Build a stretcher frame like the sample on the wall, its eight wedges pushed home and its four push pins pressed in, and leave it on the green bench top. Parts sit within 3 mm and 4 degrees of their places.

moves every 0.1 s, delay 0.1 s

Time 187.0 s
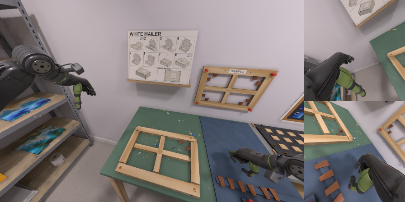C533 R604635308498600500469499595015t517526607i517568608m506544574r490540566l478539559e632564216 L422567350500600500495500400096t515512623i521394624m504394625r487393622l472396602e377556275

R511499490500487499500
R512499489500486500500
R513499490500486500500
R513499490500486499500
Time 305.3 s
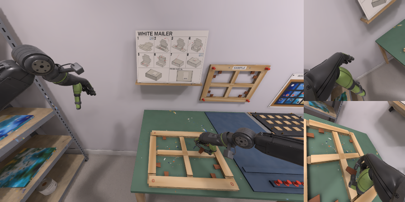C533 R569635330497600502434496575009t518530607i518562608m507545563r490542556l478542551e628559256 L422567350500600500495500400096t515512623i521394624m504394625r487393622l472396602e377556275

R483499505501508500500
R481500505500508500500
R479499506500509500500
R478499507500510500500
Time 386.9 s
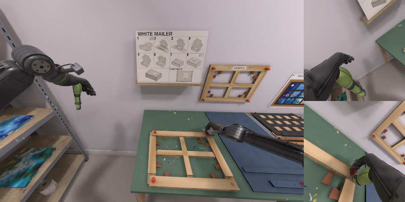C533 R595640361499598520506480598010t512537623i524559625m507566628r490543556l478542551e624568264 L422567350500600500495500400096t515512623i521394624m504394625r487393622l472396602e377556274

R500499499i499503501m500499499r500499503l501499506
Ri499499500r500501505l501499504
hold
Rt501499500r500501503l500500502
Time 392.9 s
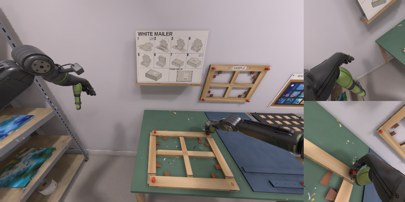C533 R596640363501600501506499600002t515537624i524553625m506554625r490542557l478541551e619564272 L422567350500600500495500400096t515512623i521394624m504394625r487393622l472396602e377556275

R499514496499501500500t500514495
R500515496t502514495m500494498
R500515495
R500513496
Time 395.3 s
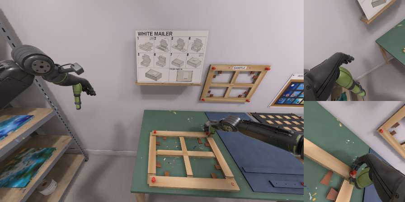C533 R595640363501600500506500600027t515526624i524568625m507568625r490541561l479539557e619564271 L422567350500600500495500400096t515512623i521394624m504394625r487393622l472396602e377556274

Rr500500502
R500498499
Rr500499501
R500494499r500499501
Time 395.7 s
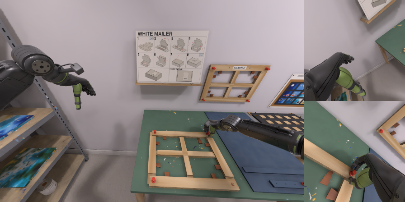C533 R596640363501600500506500600027t515526624i524568625m507568625r490541565l478539559e619564271 L422567350500600500495500400096t515512623i521394624m504394625r487393622l472396602e377556274

R500489499
R500485499
R500485499e501491500
R500489499
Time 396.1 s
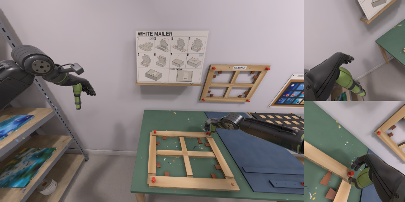C533 R596636363501600500506500600027t515526624i524568625m507568625r490540566l478539559e620563271 L422567350500600500495500400096t515512623i521394624m504394625r487393622l472396602e377556274

R500495499
hold
hold
hold
R500505499
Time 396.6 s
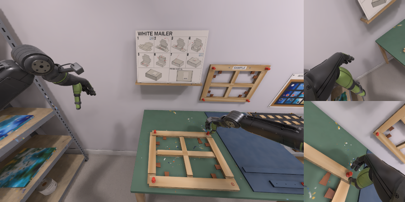C533 R596634363501600500506500600027t515526624i524568625m507568625r490540566l478539559e620561270 L422567350500600500495500400096t515512623i521394624m504394625r487393622l472396602e377556274

R500511499
R500513499
R500511499
hold
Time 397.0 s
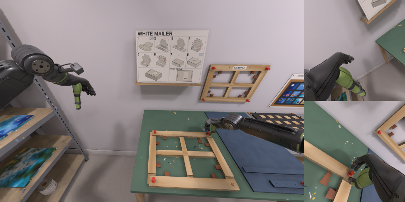C533 R596638363501600500506500600027t515526624i524568625m507568625r490540566l478539559e620563271 L422567350500600500495500400096t515512623i521394624m504394625r487393622l472396602e377556274

R500501499
hold
hold
Rt500504500i499497500m500496500
hold
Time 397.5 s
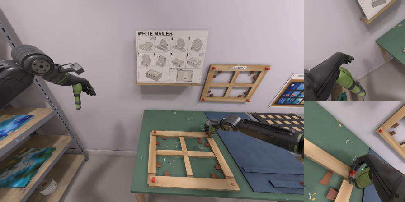C533 R596640363501600500506500600026t515526624i524568625m507567625r490540566l478539559e619563272 L422567350500600500495500400096t515512623i521394624m504394625r487393622l472396602e377556274

Rt500504500m500496500
Rt500504500i500497500m500496500
Rm500496500
Rt499503500i500497500m500496500
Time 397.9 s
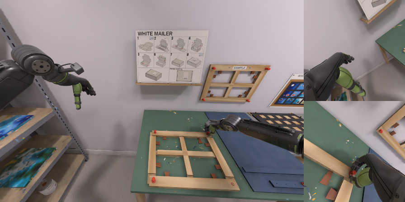C533 R596640363501600500506500600017t516531624i523564625m506562625r490540566l478539559e619563272 L422567350500600500495500400096t515512623i521394624m504394625r487393622l472396602e377556274

Rt499504500i500497500m500496500
Rm500496500
Rt500504500i500497500m500496500
Rt500504500i500497500m500495500
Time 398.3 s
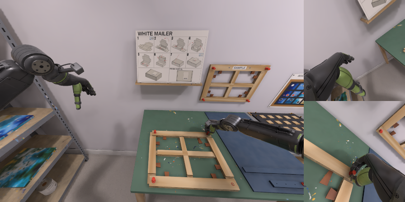C533 R596640363501600500506500600008t515535624i524561625m506557625r490540566l478539559e619563272 L422567350500600500495500400096t515512623i521394624m504394625r487393622l472396602e377556274

Rt500504500m500495500
Rt500499500i500497501m500499500
Ri500497501
Ri500496500
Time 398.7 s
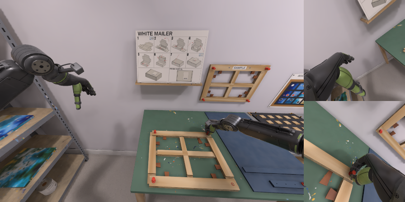C533 R596639363501600500506500600006t515536625i524558626m507555626r490540566l478539559e619563272 L422567350500600500495500400096t515512623i521394624m504394625r487393622l472396602e377556274

Ri500494500
Rt500505499i500498499m500498499
Rt501509497i499496498m499496498r500500498l501500498
Rt501512496i499496497m499495497r500500497
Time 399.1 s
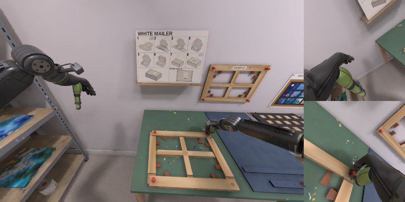C533 R596639363501600500506500600004t515535625i524554626m507555625r490540566l478539559e619563272 L422567350500600500495500400096t515512623i521394624m504394625r487393622l472396602e377556274

Rt501511497l501501497
R500498499m500495498r500500497
Rt501508498i498495498m500496499r500500497l501500498
Ri498494498l500500498
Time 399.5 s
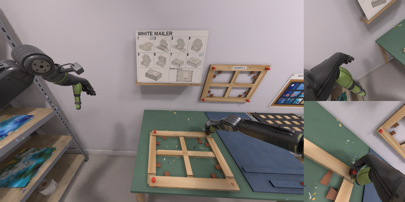C533 R596640363501600500506500600001t515538624i524555625m506553624r490540562l479540556e619563271 L422567350500600500495500400096t515512623i521394624m504394625r487393622l472396602e377556274

Rr500500497l500500498
hold
Rr500501497l500501498
hold
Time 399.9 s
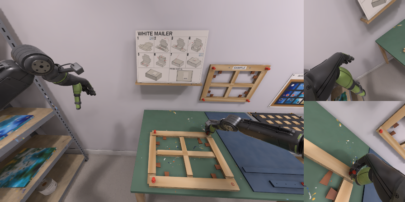C533 R596639363501600500506500600001t515538624i524555625m506553625r490540559l479540554e619563271 L422567350500600500495500400096t515512623i521394624m504394625r487393622l472396602e377556274

hold
R500502498m500497499r499501499l500501498
R500505498
R499508497500500501500t500509497r500501499
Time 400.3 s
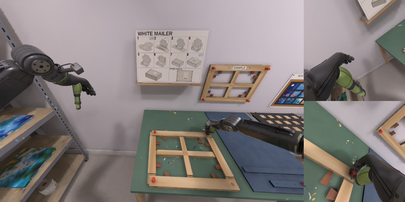C533 R596640363501600501506499600001t515538624i524555625m506553624r490541557l478541551e619564271 L422567350500600500495500400096t515512623i521394624m504394625r487393622l472396602e377556274

R499511497t500511496m500497499r500501499
R499514496t501513496i499494498m500497499
R499517495t501514495r500501499
R499517495t502514495m500496499
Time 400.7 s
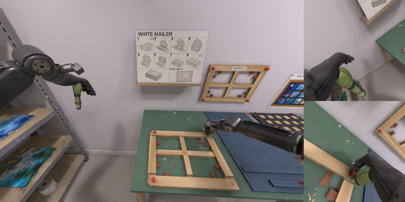C533 R596640364500600502506498600001t515537624i524553625m506552623r490542556l478542551e620564272 L422567350500600500495500400096t515512623i521394624m504394625r487393622l472396602e377556275

R500516495
R500512496
R500507496
R500502497
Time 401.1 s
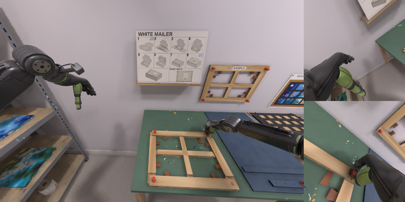C533 R596640364500600502506498600001t515537624i524553625m506552623r490543556l478542551e620565272 L422567350500600500495500400096t515512623i521394624m504394625r487393622l472396602e377556275

R500499498
R499498498
hold
hold
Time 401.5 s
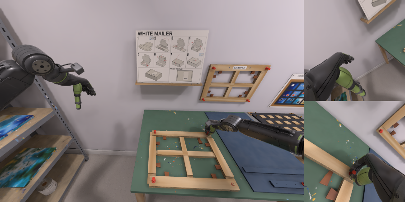C533 R596640362500600501506499600000t515537624i524554625m506552624r490543556l478542551e619564271 L422567350500600500495500400096t515512623i521394624m504394625r487393622l472396602e377556274

R500499498
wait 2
Rt500507498i499497499m500498499
Rt500499500i500499500m500499500
Rt500498500i500502500m500502500
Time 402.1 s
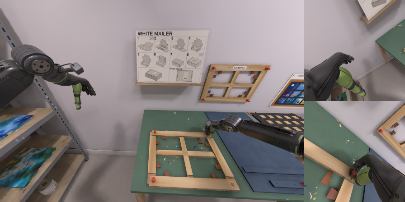C533 R596640362500600501506499600001t515537624i524554625m506552624r490543556l478542551e620564271 L422567350500600500495500400096t515512623i521394624m504394625r487393622l472396602e377556274

Rt500496500i500504500m500505500
Rt500490500i500512500m500514501r500499502l500499501
Rt500490500i500514499m500516501r500497503l501498505
Rt500494500i499509500m500511501r500498506l500499504
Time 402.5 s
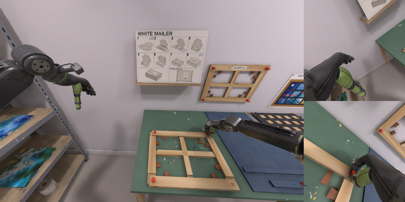C533 R596640362500600500506500600016t515530624i524562626m506561624r490542557l478541551e620564271 L422567350500600500495500400096t515512623i521394624m504394625r487393622l472396602e377556274

Ri499503500m500504501r500499504l501498504
Rl500499504
Ri500499500r500500502l501499504
R500498499r500500502
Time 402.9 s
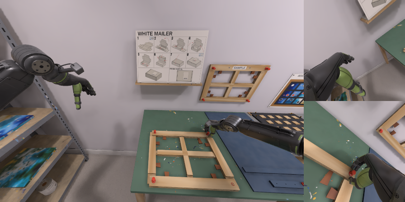C533 R596640362500600500506500600026t515526624i524568625m506568625r490540561l478539557e620564271 L422567350500600500495500400096t515512623i521394624m504394625r487393622l472396602e377556274

Rr500500502
R500498499r500500502l500500501
R500498499r500500502
R500494499r500500502
R500489499
R500486500
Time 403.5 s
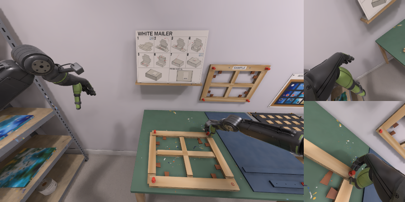C533 R596639362500600500506500600026t515526624i524567625m506568625r490540565l479539559e620564271 L422567350500600500495500400096t515512623i521394624m504394625r487393622l472396602e377556274

R500485500
R499489499
R499495498
R500498499
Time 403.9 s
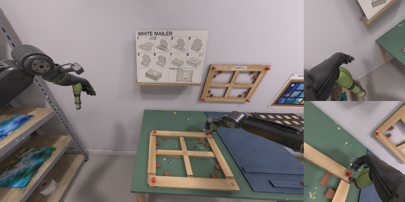C533 R596634362500600501506500600026t515526624i524567625m506568625r490540566l479539559e620562270 L422567350500600500495500400096t515512623i521394624m504394625r487393622l472396602e377556274

hold
hold
hold
R507495493e504496495
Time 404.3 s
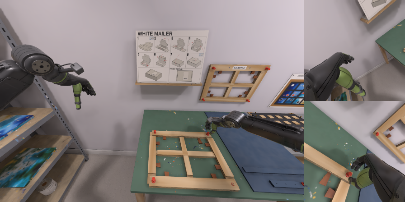C533 R596633362500600500506500600026t515526624i524567625m506568625r490540566l479539559e621562270 L422567350500600500495500400096t515512623i521394624m504394625r487393622l472396602e377556274

R515492485500498500500e510495485
R526493476500496500500e516497473
R534497468500495500500e518500465
R539499464500495500500e518501461
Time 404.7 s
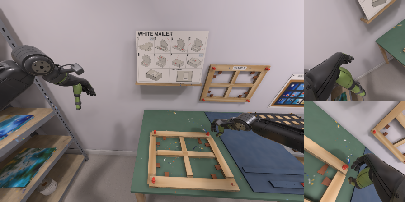C533 R604632355500600500503500600026t515526624i524567625m506568625r490540566l479539559e625561263 L422567349500600500495500400096t515512623i521394624m504394625r487393622l472396602e377556274

R539499464500495500500e515502460
R538499465500495500500e512503461
R537498466500495500500e509502464
R536498467500495500500
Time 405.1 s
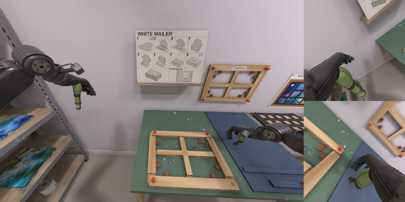C533 R620632340500600501495499600026t515526624i524567625m506568625r490540566l479539559e631561245 L422567350500600500495500400096t515512623i521394624m504394625r487393622l472396602e377556275

R535499467500495500500
R534500468500495500500
R533499469500495500500
R534498469500495499500
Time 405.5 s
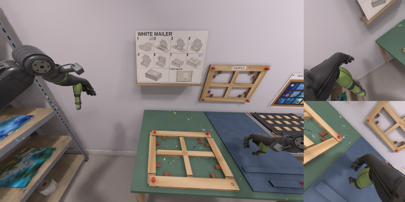C533 R636632326500600501488499599026t515526624i524567625m506568625r490540566l479539559e633562231 L422567350500600500495500400096t515512623i521394624m504394625r487393622l472396602e377556275

R534499468500495499500
R535499467500495500500
R536498466500495500500
R537498466500495500500e498504487
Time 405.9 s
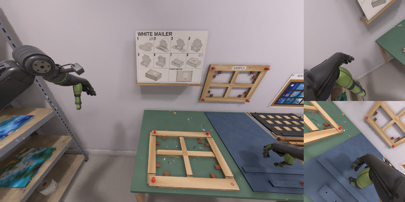C533 R651632312500600501481499598026t515526624i524567625m506568625r490540566l479539559e633562222 L422567350500600500495500400096t515512623i521394624m504394625r487393622l472396602e377556275

R537499466500495499500e498505491
R537499466500495499500e499504495
R534499468500495500500
R524505476499496500500
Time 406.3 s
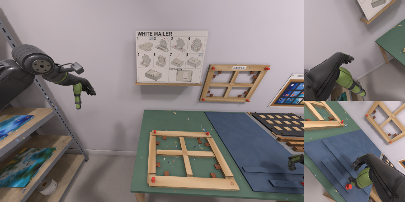C533 R667632297500600502474499597026t515526624i524567625m506568625r490540566l479539559e632564218 L422567350500600500495500400096t515512623i521394624m504394625r487393622l472396602e377556275

R513509487
R505507495500499499500
hold
hold
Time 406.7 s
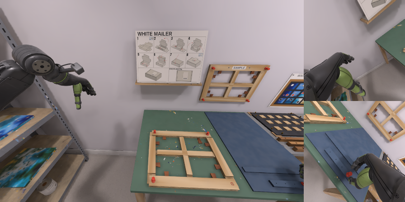C533 R673635292501600501471499596026t515526624i524567625m506568625r490540566l479539559e632564220 L422567350500600500495500400096t515512623i521394624m504394625r487393622l472396602e377556275

hold
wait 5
R498499500
R497499500
hold
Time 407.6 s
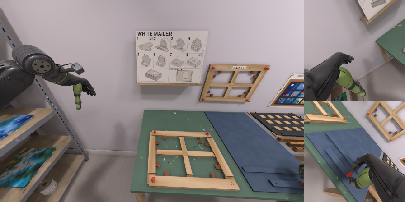C533 R672635292501600501471499596026t515526624i524567625m506568625r490540566l479539559e632564220 L422567350500600500495500400096t515512623i521394624m504394625r487393622l472396602e377556275

R499498499
hold
R499499499
R499504499
R499509499499500500500
R499511500
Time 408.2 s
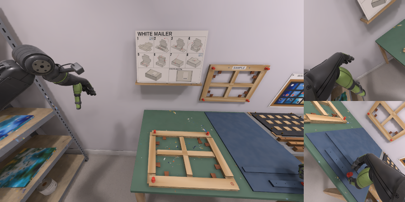C533 R672636292501600501471499596026t515526624i524567625m506568625r490540566l479539559e632564220 L422567350500600500495500400096t515512623i521394624m504394625r487393622l472396602e377556275

R499510500
R499506499
hold
hold
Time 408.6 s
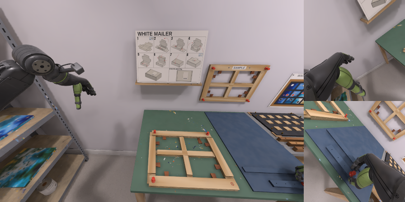C533 R672641292501600500471500596026t515526624i524567625m506568625r490540566l479539559e632564222 L422567350500600500495500400096t515512623i521394624m504394625r487393622l472396602e377556275

hold
Rt500504500i500495500m500495500
R499498500
Rt500504500i500495500m500495500
Rt500504500i500495500m500495500
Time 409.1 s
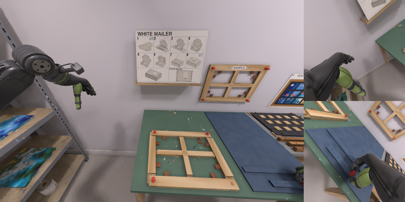C533 R672641292501600500471500596020t515529624i524564625m506564625r490540566l479539559e632564222 L422567350500600500495500400096t515512623i521394624m504394625r487393622l472396602e377556275

Ri500495500m500495500
Rt500504500i500495500m500495500
Rt500504500i500495500m500495500
Rt500504500i500495500m500495500
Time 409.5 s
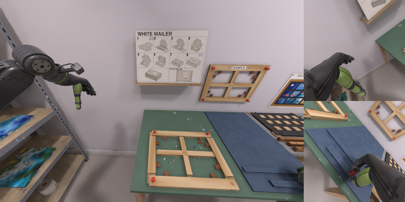C533 R672640292501600500471500596010t515533624i524558625m506558625r490540566l479539559e632564222 L422567350500600500495500400096t515512623i521394624m504394625r487393622l472396602e377556275

Rt500504500i500494500m500495500
Rt500501499i500499499m500498499
Rt500506498i499498499m500497498r500500499l500501499
Rt500510497i499498498m500496497r500500497l501500497
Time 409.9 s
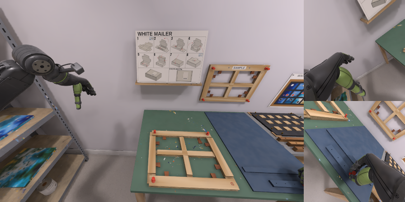C533 R672640292501600500471500596004t516535625i524553626m506555626r490540566l479539559e632564222 L422567350500600500495500400096t515512623i521394624m504394625r487393622l472396602e377556275

Ri499497499m500495497
Ri499496498m500494497r500500497l501501497
Ri499496499r500500497l501500497
Rl500500498
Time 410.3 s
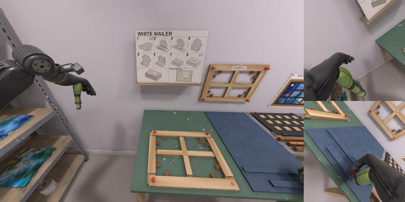C533 R672640292501600500471500596002t516538624i524553625m506556625r490540563l479539556e632564222 L422567350500600500495500400096t515512623i521394624m504394625r487393622l472396602e377556275

Rr500500497l500500498
hold
Rr500501497l500501498
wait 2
R499490499r499501499l500501499
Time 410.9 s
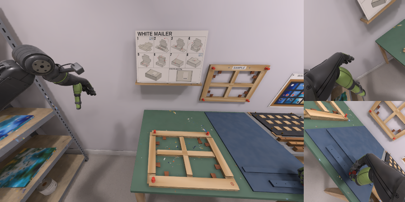C533 R672640292501600500471500596002t515537624i524553625m507556625r491541558l479540553e632564222 L422567350500600500495500400096t515512623i521394624m504394625r487393622l472396602e377556275

R498481499
R492478499
R484479499i499497499r500501499l500501499
R473485500501500500500
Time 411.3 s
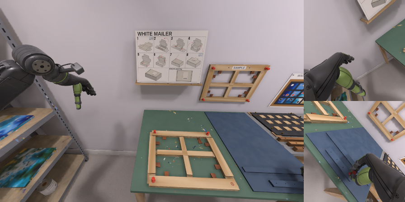C533 R671635292501600500471500596002t515537624i523553625m507555625r490542557l478541552e632564218 L422567350500600500495500400096t515512623i521394624m504394625r487393622l472396602e377556275

R462492500502500499500
R455496500502500499500
R452497500502499500500e493501475
R451498500502499500500e493500477
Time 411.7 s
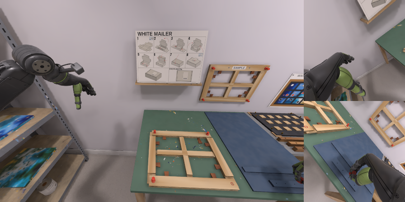C533 R656631292502600502471498596002t515537624i523553625m507555625r490542556l478542551e630564207 L422567350500600500495500400096t515512623i521394624m504394625r487393622l472396602e377556275

R451499500502500500500e494498482
R453499500502500500500
R456499501502500500500
R460499500502500500500
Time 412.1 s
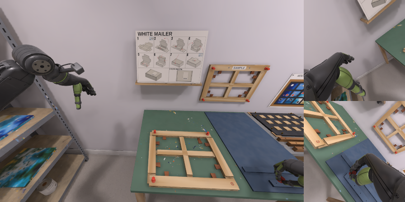C533 R636631293503600505471496596002t515537624i523553625m507555625r490542556l478542551e627563199 L422567350500600500495500400096t515512623i521394624m504394625r487393622l472396602e377556275

R463499500502500500500
R466499500
R468500500501499500500
R471500500
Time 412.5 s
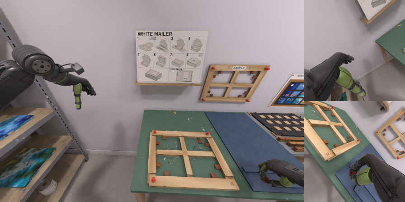C533 R620631294503600508471493595002t515537624i523553625m507555625r490542556l478542551e627559197 L422567350500600500495500400096t515512623i521394624m504394625r487393622l472396602e377556275

R473499501501500500500e501501501
R476499501502500500500
R478499500
R479500499
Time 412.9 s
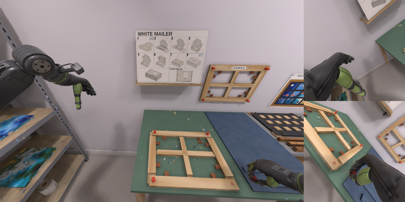C533 R608631294503599510470492595002t515537624i523553625m507555625r490542556l478542551e627559197 L422567350500600500495500400096t515512623i521394624m504394625r487393622l472396602e377556275

R479500500501500500500
R479501500
R480502500
R483504500501500500500
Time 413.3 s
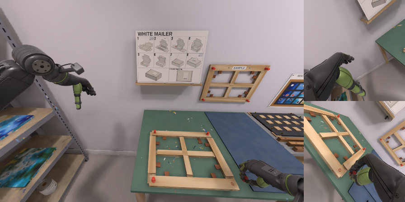C533 R599631294503599511470490595002t515537624i523553625m507555625r490542556l478542551e628560199 L422567350500600500495500400096t515512623i521394624m504394625r487393622l472396602e377556275

R487506500t500508497i500498499m499493497r500501500
R493509500
R497510500
R499506499
